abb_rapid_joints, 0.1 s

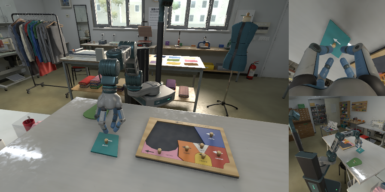R joints 84 -42 26 76 -1 63 -82, 446 -506 86, 19 -17 -97, 77 64 4, 37, tips 0 -28 157, 28 0 157, 0 28 157, -28 0 158. Torso joints 580. Base. Camera 983 -678 516, -75 49 -45, 55 84 1
MoveAbsJ [84.5,-41.6,26.1,75.6,-0.5,63.2,-81.6], vmax, fine, tool0;
g_MoveTo 37.5;
Set_thumb [0.0,-28.4,157.4];
Set_index [28.4,0.0,157.3];
Set_middle [0.0,28.0,157.2];
Set_ring [-28.4,0.0,157.6];
Set_torso [579.6];
Set_base [0.0,0.0,0.0];

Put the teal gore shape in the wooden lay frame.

MoveAbsJ [83.2,-37.1,30.0,70.3,-4.3,67.4,-78.5], vmax, fine, tool0;
g_MoveTo 37.9;
Set_thumb [0.0,-28.9,157.3];
Set_index [28.3,0.0,157.3];
